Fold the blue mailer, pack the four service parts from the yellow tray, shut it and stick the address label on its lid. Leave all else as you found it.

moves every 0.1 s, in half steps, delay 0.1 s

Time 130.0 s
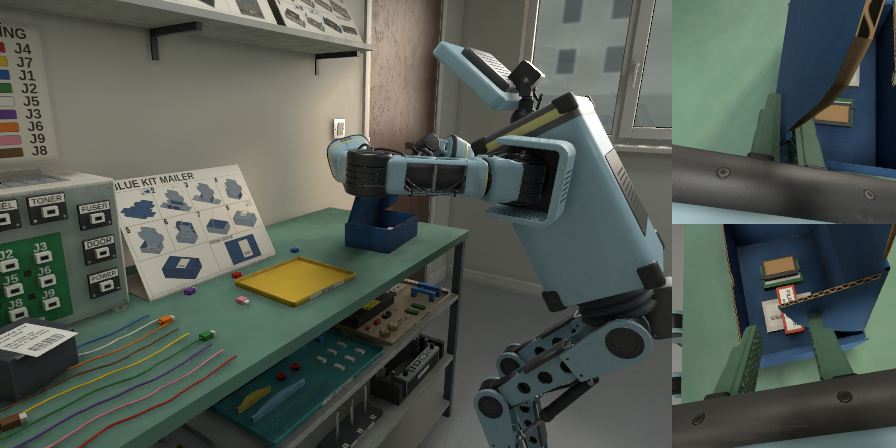C514 R557567638454571446416487553041e653550683 L519565606517567572579534450007e516529491

R516528488508498511500 L521520485519500531500
R515528490508500511500 L520522486518502529500
R513530491506500513500 L520526486518502529500
R511532492506500513500 L521528488518502529500
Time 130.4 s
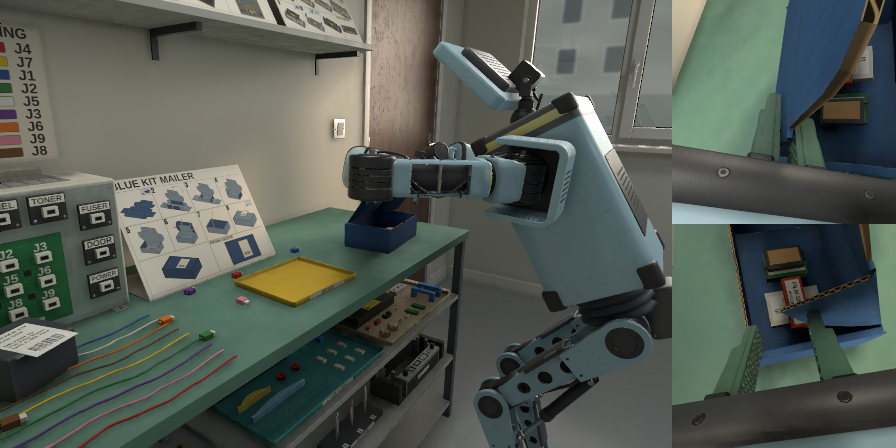C514 R561573635448569450418476552041e661552684 L524568603502557582568559457007e517530483

R520512503507500510504 L519526489517500527500
R532476521 L516526488516500526500
R531434534506500498507 L513526491514500524500
R519398533511504492500 L511524492513500522500
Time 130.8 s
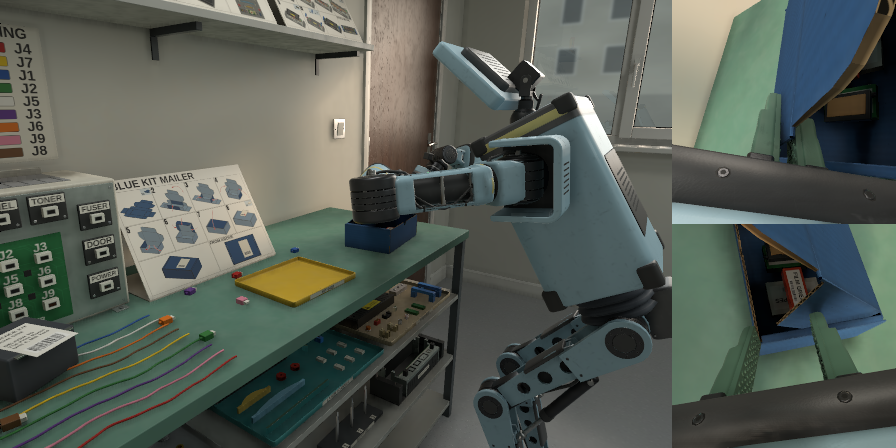C514 R566572638444568453420469551051e669553684 L528572601491544589552578466007e518540477

R501380519520508483507e453426509 L508520494510500518500
R488378496530510474500e408408501
R471396466538514471507e372404485
R453430433540514470500e350402461
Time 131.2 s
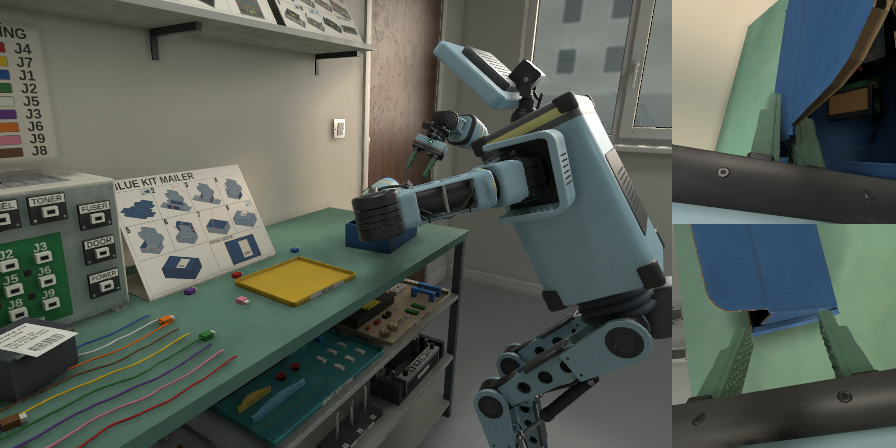C514 R566547640452582470419471550065e659537686 L529575600487537592544585472007e520548475

R440462408541514468507
R436488398541516468500
R438514397536514475507
R438534397526508482500
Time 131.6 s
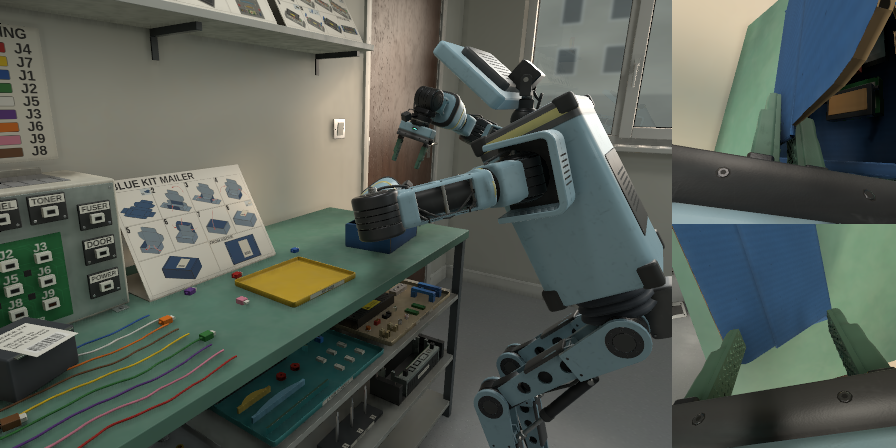C514 R553540620471596503418474551079e625517671 L529575600487537592544585471007e520548475

R453552416516504488505e420494417
R474564445e456514455
R494566470e481528487 L497506500499498498500
R512558482498500501500e495530503
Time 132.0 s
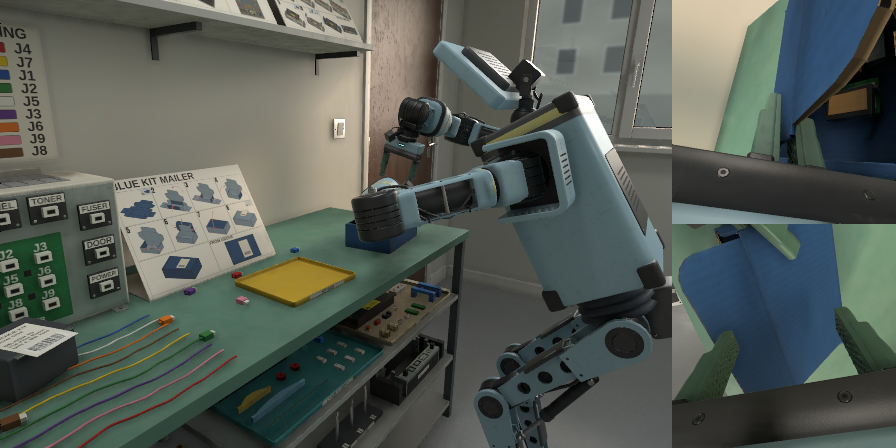C514 R545552604479597514418475551085e607515653 L529575600487537592544585471007e520548475

R515550490e500528507
R509546496e500526507
R500546500501500502500e502522506 Le497492500
R493546505503500505500
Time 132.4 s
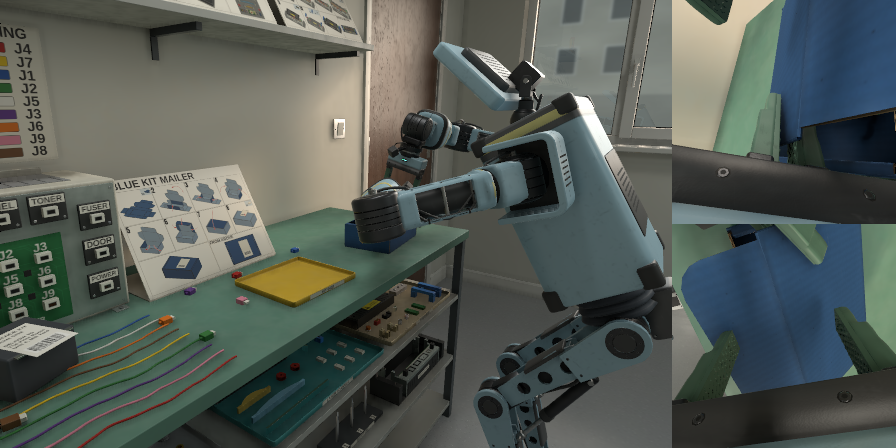C514 R547563602479597514418474552085e606521654 L529576600487538592544585471008e520549475

R485540510507500510500
R479536515509500516500
R474526518512500521500 L504496499
R471518521515500521500
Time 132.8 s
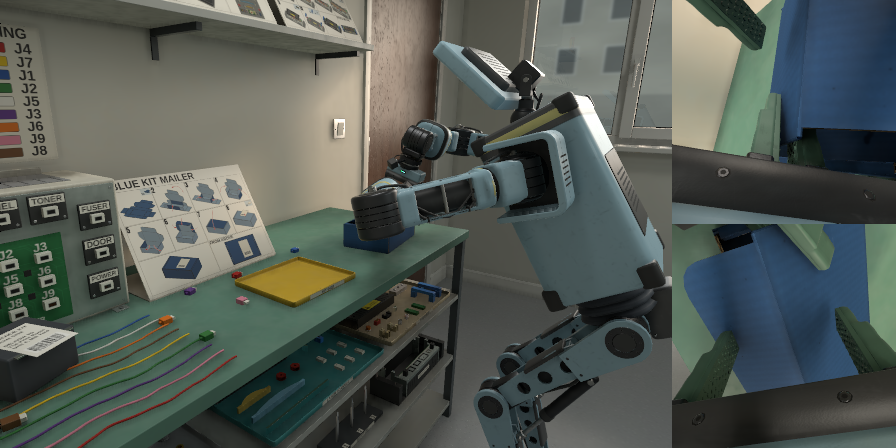C514 R544570604471594518420466550085e606525655 L528576600486538591544585471007e520547475

R469510522514500520500
R471504521510500518500
R482504515508500511493 L508504497504502502500
R498512504505502507500 L509512496508502511500
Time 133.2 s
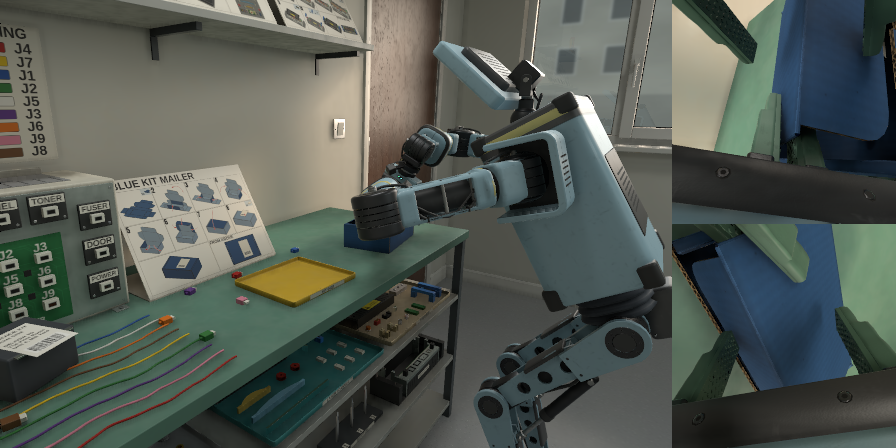C514 R539573608459588526426452546079e606526655 L528575600485536592543586473007e520548475

R508516497502502503493 L510520493510502515500
R511516495 L511522492512502516500
R508510494 L510520493509502513500
hold
